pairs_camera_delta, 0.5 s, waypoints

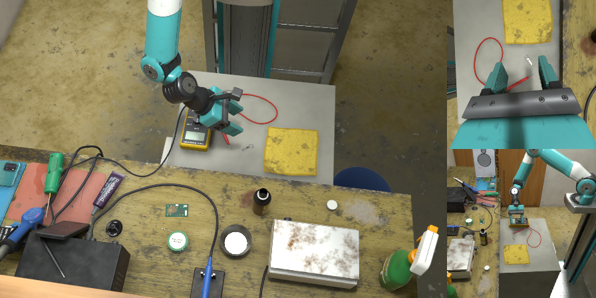R 31 -76 1130, 72 37 59, -3 86 -51, 58. Camera 1814, -1 -46 -89

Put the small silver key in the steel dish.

position x=+29 y=+47 z=+41 rotation rx=+2.9 ry=-6.2 rz=-4.6
